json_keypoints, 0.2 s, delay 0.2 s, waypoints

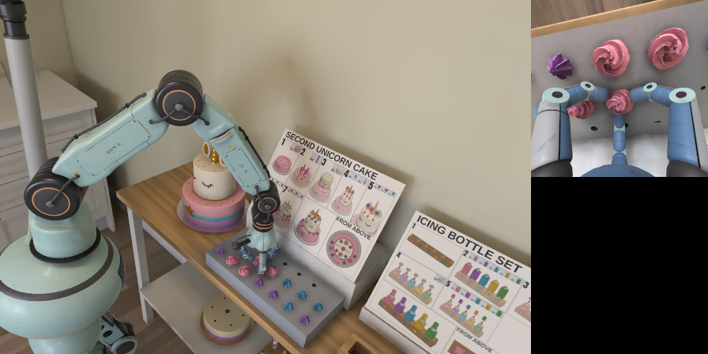R 473 -159 -1, 0 -1 -100, 34 94 -1, 31, tips 0 -25 132, 20 11 132, -20 11 132. Base. Camera 63 -872 845, 41 73 -54, 89 -44 8
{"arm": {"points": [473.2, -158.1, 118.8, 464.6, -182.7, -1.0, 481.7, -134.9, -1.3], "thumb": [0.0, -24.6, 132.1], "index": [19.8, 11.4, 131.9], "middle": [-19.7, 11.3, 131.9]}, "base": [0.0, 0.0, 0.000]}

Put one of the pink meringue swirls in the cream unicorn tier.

{"arm": {"points": [472.9, -155.9, 186.3, 467.0, -173.5, 66.4, 479.2, -139.7, 66.2], "thumb": [0.0, -21.1, 130.6], "index": [15.6, 8.8, 130.3], "middle": [-15.8, 9.2, 129.8]}, "base": [0.2, -0.2, 0.000]}
